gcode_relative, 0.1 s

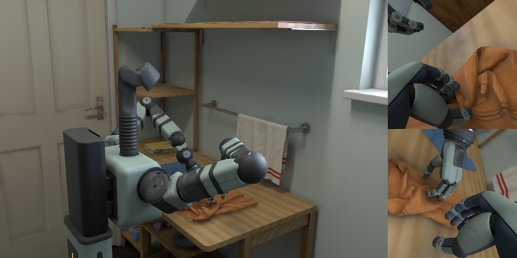R 378 -122 127, 0 -1 -100, 52 86 -1, 30, tips 12 18 105, 18 61 105, 3 61 105, -11 61 102. L 379 -1 49, -1 1 -100, -46 89 1, 32, tips 12 -17 105, 18 -62 106, 3 -61 105, -11 -62 102. Base. Camera -487 -1143 726, 56 79 -25, 82 -58 1

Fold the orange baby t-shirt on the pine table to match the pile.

T2 G91 G1 X0.0 Y-0.1 Z-5.0 A0.0 B0.0 C0.0 S32.0
